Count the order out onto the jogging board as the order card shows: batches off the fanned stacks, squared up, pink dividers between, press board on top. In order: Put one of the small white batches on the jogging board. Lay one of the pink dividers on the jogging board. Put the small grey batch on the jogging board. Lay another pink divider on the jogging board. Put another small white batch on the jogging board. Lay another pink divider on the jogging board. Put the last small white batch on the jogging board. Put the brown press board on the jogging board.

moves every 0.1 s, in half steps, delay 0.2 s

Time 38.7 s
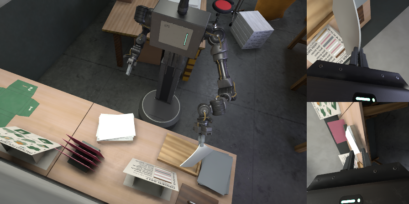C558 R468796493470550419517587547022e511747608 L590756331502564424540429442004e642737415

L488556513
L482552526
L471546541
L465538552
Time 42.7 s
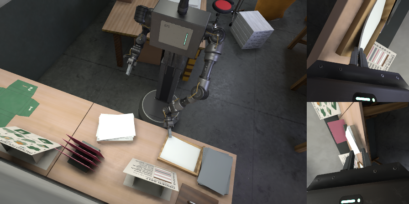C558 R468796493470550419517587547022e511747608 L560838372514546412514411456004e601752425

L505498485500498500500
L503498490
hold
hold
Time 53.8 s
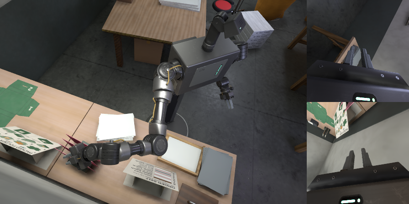C558 R412732300421561496542549424022e519715318 L677797421537551422521414454022e652745538

hold
hold
hold
hold
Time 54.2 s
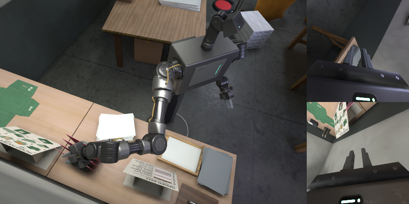C558 R411731301421561496542548423022e518715318 L677797422537550422521413454022e652745538

hold
hold
hold
hold
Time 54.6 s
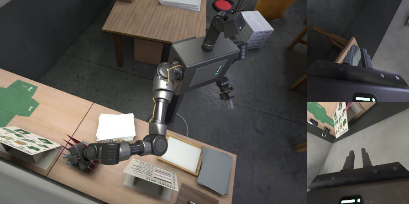C558 R411731301421561496542548423022e518715318 L677797422537550422521414454022e652745538

R493506496497502501500
R481516494492504504500
R461534492486508510500
R448552492483512516500
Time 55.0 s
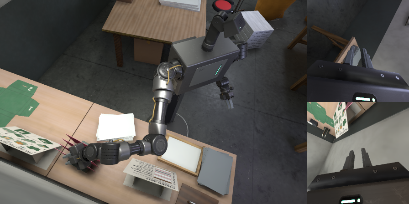C558 R410733300420560495541547422022e517716319 L677797422537550422521414454022e652745538

R447570490480516519500
R457582491479518521500
R478586491479522521500
R499588491481524521500
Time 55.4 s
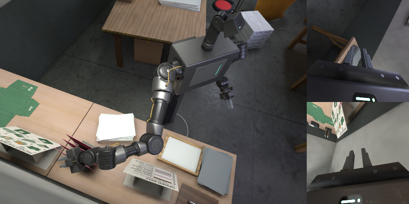C558 R399745299414550497527540412022e514727324 L677796422537550422521414454022e652745538

R519584491481524519500
R536582492483526516500
R550576493481528513500
R559572491482530511500
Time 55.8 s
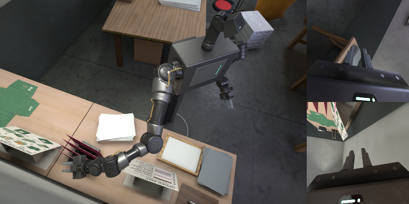C558 R403764297408538509503529404022e517735328 L677797422537550422521414454022e652745538

R569568494482530509500
R571566499483530507500
R578568505482532505500
R578566512482534503500
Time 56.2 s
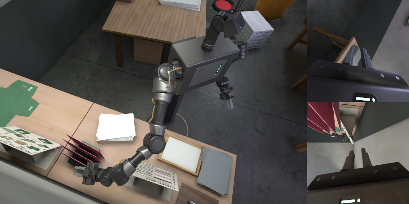C558 R415777296409534522484518403022e520734326 L677797422537550422521414454022e652745538

R576560513483532501500
R567552514485528502500
R551538512489520501500
R532524510494514500500
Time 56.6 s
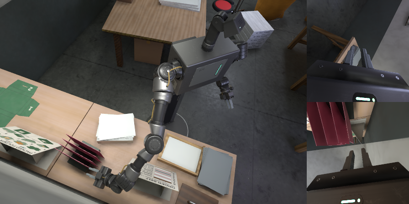C558 R430789298414536537463506407022e517729324 L677797422537550422521414454022e652745538

R515512505496508499500
R506504502
hold
hold
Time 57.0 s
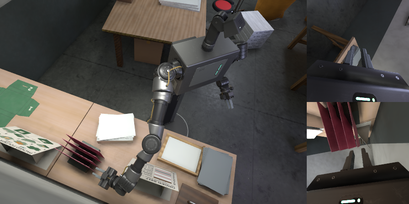C558 R435792299417537541457503410022e516729324 L677797422537550422521414454022e652745538

hold
R492502504
R484506510
R469512518
R457516522
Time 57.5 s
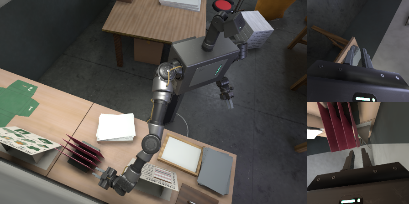C558 R433793300417537541457503410022e515729324 L677797422537550422521414454022e652745538

R450518526
R452520527
R457518522501500498500
R465514518
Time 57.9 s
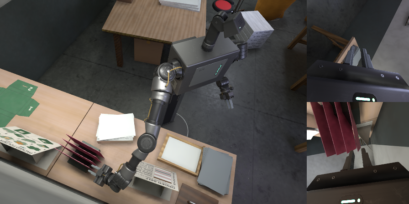C558 R423797306417537541457503410022e508732327 L677797422537550422521414454022e652745538

R476510511
R486506506
R495504503
hold
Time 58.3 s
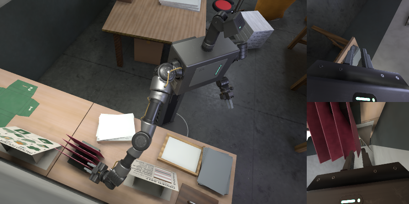C558 R419799308417538541457504410022e502733330 L677797422537550422521414454022e652745538

hold
R500498500500500500478
hold
hold
hold
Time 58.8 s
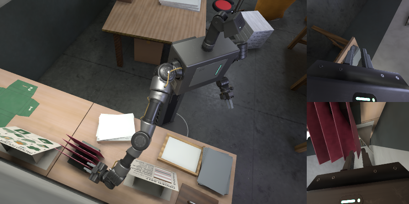C558 R419799308417538541457504410014e502733330 L677797422537550422521414454022e652745538

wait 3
R502500501
R504500501
hold
hold
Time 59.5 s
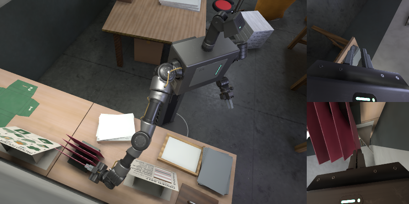C558 R419799308417538541457503410001e503733330 L677797422537550422521414454022e652745538

hold
R502492501
R502480501
R501460498
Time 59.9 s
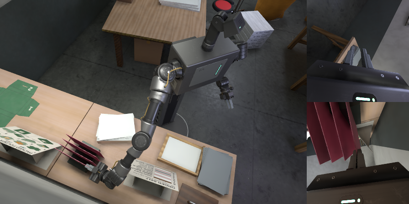C558 R419799308417538541457503410001e504733329 L677797422537550422521414454022e652745538

R501444498
R498430493
R494422486
R493416475503498505500
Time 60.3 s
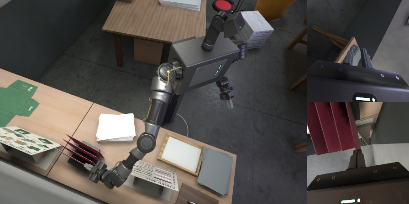C558 R419789307417538541457504410001e511730326 L677797422537550422521414454022e652745538

R495416467506496506500
R507416463513492512500
R519416466519488519500
R533420468524484524500
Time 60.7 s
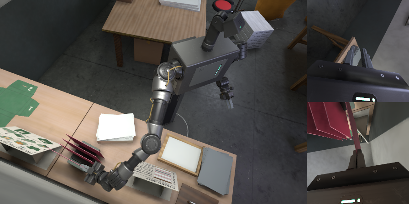C558 R418772301415533540459506409001e515724322 L677796422537550422521413454022e652745538

R540418471525484527500e570524505
R546422474525484529500
R547426477522484530500
R548432481522482530500
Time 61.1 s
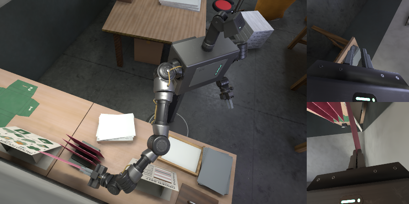C558 R427754295406509533469516406001e528728323 L677797422537550422521414454022e652745538

R551432484522482532500
R554438489519484533500
R555442492515484532500
R558446495515482532500
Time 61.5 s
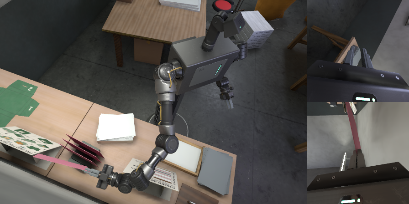C558 R435743292403488523475522406001e539739330 L677797422537550422521414454022e652745538

R561448498515480534500
R565452501512480535500
R566456504510480535500
R567462508508478534500
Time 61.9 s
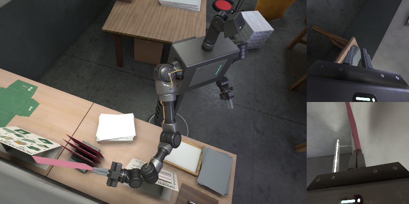C558 R448732291406466508483527405001e546753343 L677797422537550422521414454022e652745538

R567466512506476533500
R571470516505474533500
R570474517503474530500
R571480520503472530500
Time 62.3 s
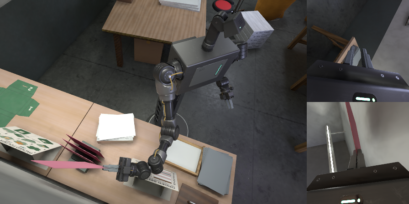C558 R462725293416446491492528404001e547766360 L677797422537550422521414454022e652745538

R570486524504472528500
R569494528504470528500
R568498529502470526500
R566504531504468522500
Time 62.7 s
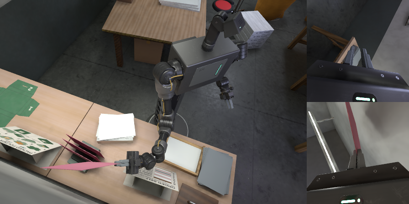C558 R476722297432432473506531405001e543776379 L677797422537550422521414454022e652745538

R565510533504468520500
R562518536507466519500
R563524538507466519500e468512603
R561528540509466518500e466506603
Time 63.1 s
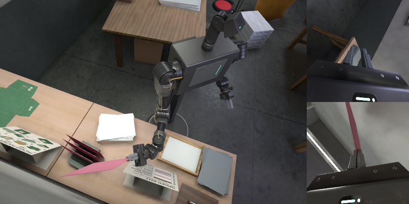C558 R490724304450425457523536410001e537781399 L677797422537550422521414454022e652745538

R558534541512464516500
R556540542517466514500
R554544542517466514500
R552548543519468514500
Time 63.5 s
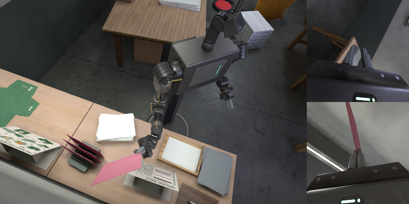C558 R502731312470425441540547421001e530781420 L677797422537550422521414454022e652745538

R549552544521468515500
R545554543521472513500
R543554543522472511500
R545558545523472513500
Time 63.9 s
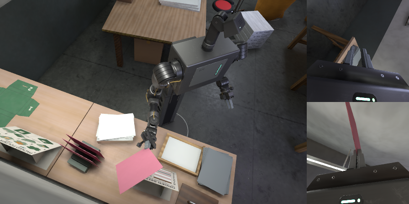C558 R513743322493434425551563441001e520776439 L677797422537550422521414454022e652745538

R546562548525472514500
R545564550525474514500
R545566552525474514500
R546568554526474516500
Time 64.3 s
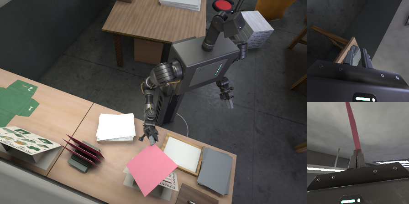C558 R521753331511447416554574461001e510768453 L677797422537550422521414454022e652745538

R547568557526474516500
R547570558526474518500
R549570559524474518500
R550572562524474518500
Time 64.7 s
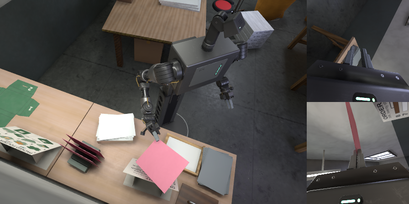C558 R531767342532466412550585485001e500759462 L677797422537550422521414454022e652745538

R553576565524474518500
R555576567524474518500
R554572569522474517500
R555574573521472519500
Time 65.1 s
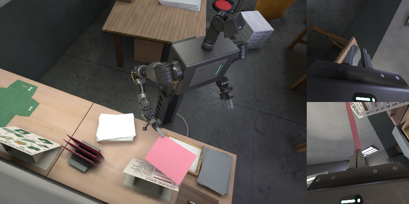C558 R541782355551486415540591509001e491752466 L677797422537550422521414454022e652745538

R557572574519472519500
R555570572519474519500
R553564567518476516500
R540548552513480512500
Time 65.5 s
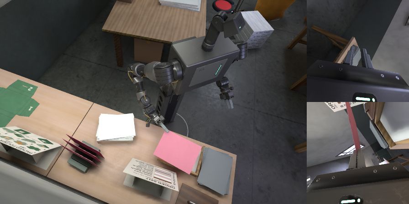C558 R552797370566506425524593528001e485748465 L677797422537550422521414454022e652745538

R525530533508488507500
R512514514503494503500
hold
R500500500
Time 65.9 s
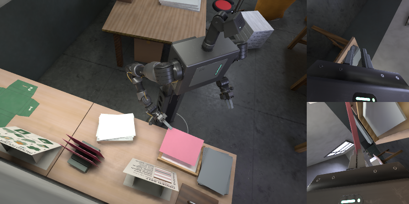C558 R559804378573515433515592537001e483748464 L677797422537550422521414454022e652745538

hold
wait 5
R501506496498500499500
R502516494496500501500
R505530491493500502500
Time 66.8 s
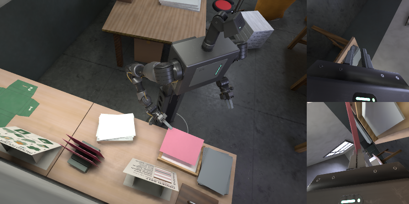C558 R559805377573515433515592536001e483749464 L677797422537550422521414454022e652745538

R508542488493500502500
R510552486492500504500e527536475
R511556485491500503500
R511556485491500503500
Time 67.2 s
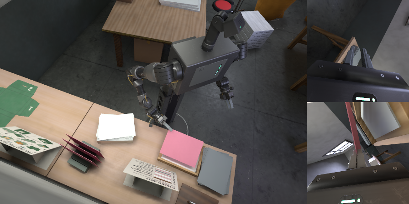C558 R560813375573513432513594532001e487754460 L677797422537550422521414454022e652745538

R510552486491500503500
R509544486492500504500
R508538488495500503500
R505530489496500501500
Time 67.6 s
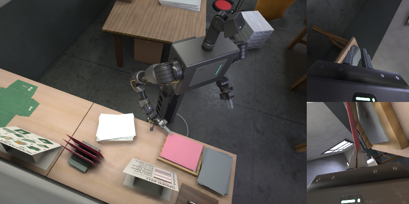C558 R562823372572510432511596526001e491761453 L677797422537550422521414454022e652745538

R504524493
R504516495497500501500
R503510497
hold
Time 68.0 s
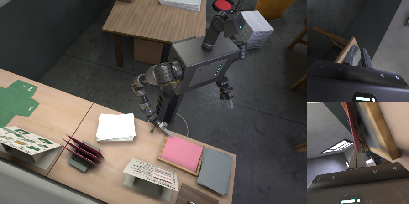C558 R563829370572509431510597524001e493765449 L677797422537550422521414454022e652745538

hold
hold
R500500500500500500525
hold
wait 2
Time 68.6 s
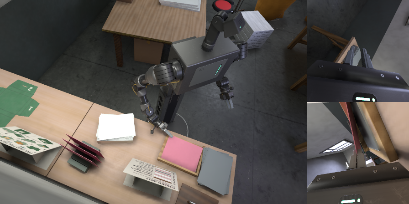C558 R563829370572510431510597524005e494765448 L677797422537550422521414454022e652745538

hold
hold
R500500500501500503508
R501502498502498507500
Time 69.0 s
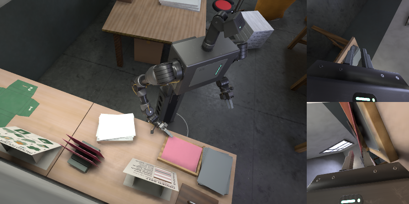C558 R563829370572509431510597524026e494765448 L677797422537550422521414454022e652745538

R503504499505498512500
R505508497507498519500
R505510497509496524500
R505512497510496528500
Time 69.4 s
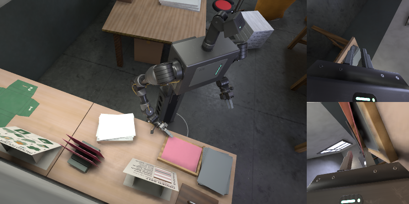C558 R564830370572515432504596526034e493764449 L677797422537550422521414454022e652745538

R505512497511496531500
R507512498511496531500
R505512497511496531500
R505512497511496531500
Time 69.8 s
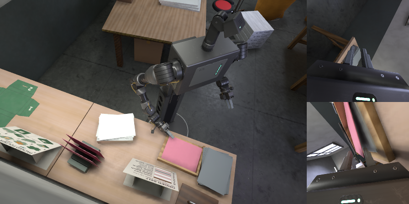C558 R565832370569534436484593533034e491762451 L677797422537550422521414454022e652745538

R503510497512496529500
R504510499511496526500
R499506502509498519500
R494504506505498512500
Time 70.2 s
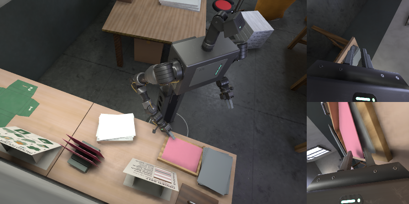C558 R566835369561554442463584540034e491762452 L677797422537550422521413454022e652745538

R485502514
R479500521
R476496524
R474492523e487480523
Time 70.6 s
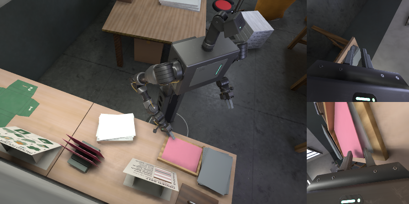C558 R564835371558559444458581541034e490761453 L677797422537550422521414454022e652745538

R476478524
R479456521
R480438519
R483428516
